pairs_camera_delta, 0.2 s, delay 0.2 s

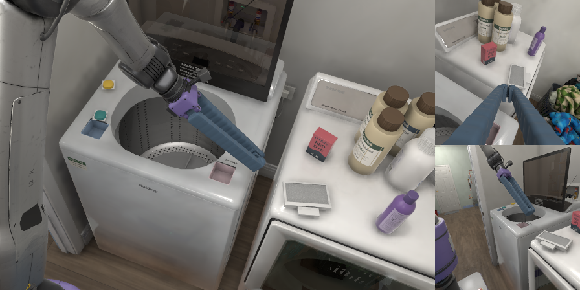R 102 37 1094, 64 53 56, 3 71 -70, 0. Camera 985, 9 -60 -79

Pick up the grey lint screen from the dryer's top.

position x=+9 y=+7 z=+2 rotation rx=+0.8 ry=+0.8 rz=+0.1 grip=+43
